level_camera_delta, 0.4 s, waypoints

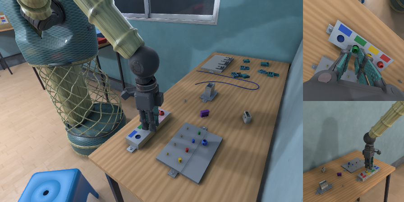R -33 408 449, 0 100 0, 34 0 94, 18. Camera 465, -4 57 82, 100 7 0

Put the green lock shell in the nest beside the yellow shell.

R501505501500500500495
